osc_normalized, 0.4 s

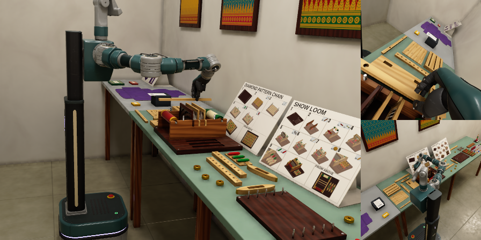R 506 -321 979, -8 1 -100, -2 100 1, 11, tips 15 32 125, 23 57 126, 6 58 125, -10 43 56, -22 42 51. Base. Camera -195 -2113 1348, 32 92 -25, 95 -32 5

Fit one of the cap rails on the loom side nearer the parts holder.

[0.000, -0.017, -0.121, 0.000, 0.000, 0.000, 1.00, 0.000, 0.000, 0.000, 0.000, 0.000, 0.000, 0.000, 0.000, 0.000, 0.000, 0.000, 0.000, 0.000, 0.000, 0.000, 0.000, 0.000, 0.000]
